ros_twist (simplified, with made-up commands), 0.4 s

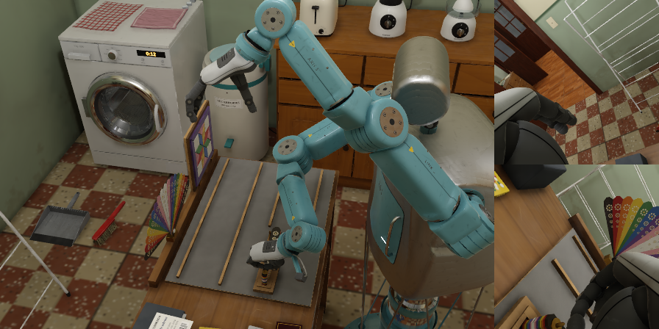R 454 -1 79, -3 -28 -96, 94 -34 7, 0, tips 18 41 103, 20 53 106, 7 44 70. L 534 51 636, 0 0 -100, -100 0 0, 96, tips 15 12 123, 21 -106 124, 4 -106 125. Base. Camera 574 944 1225, -7 -77 -63, -99 12 -4

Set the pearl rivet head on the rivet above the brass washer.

right_twist: {linear: {x: -0.013, y: -0.041, z: 0.017}, angular: {x: 0.56, y: -0.22, z: 0.00}}
right_gripper: {position: 0.016}
right_thumb: {thumb_x: -0.003, thumb_y: -0.023, thumb_z: 0.003}
right_index: {index_x: -0.005, index_y: 0.022, index_z: 0.005}
right_middle: {middle_x: 0.000, middle_y: -0.001, middle_z: 0.008}
left_twist: {linear: {x: 0.000, y: 0.000, z: 0.000}, angular: {x: 0.00, y: 0.00, z: 0.00}}
left_gripper: {position: 0.096}
left_thumb: {thumb_x: 0.000, thumb_y: 0.000, thumb_z: 0.000}
left_index: {index_x: 0.000, index_y: 0.000, index_z: 0.000}
left_middle: {middle_x: 0.000, middle_y: 0.000, middle_z: 0.000}
cmd_vel: {linear: {x: 0.000, y: 0.000}, angular: {z: 0.000}}
